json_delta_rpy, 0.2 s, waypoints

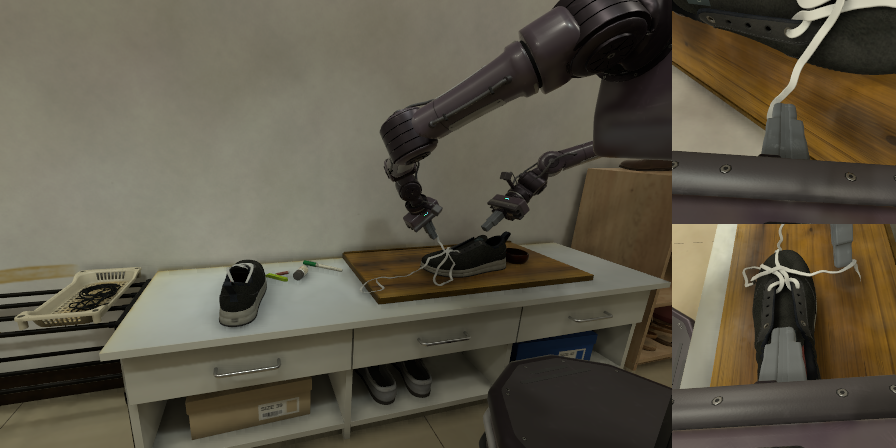R 491 -4 556, -6 76 -64, 100 7 0, 0. L 568 136 515, 18 -58 -79, -7 80 -60, 0. Base. Camera -331 704 808, 94 -25 -25, -25 -97 2

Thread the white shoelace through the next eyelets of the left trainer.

{"right": {"position": {"x": 0.0, "y": -0.1, "z": 0.0}}, "left": {"position": {"x": 11.4, "y": 14.6, "z": -13.5}, "rotation": {"roll": 0.1, "pitch": -0.1, "yaw": 0.1}}, "base": {"forward": 0.0, "left": 0.1, "turn_left": 0.0}}
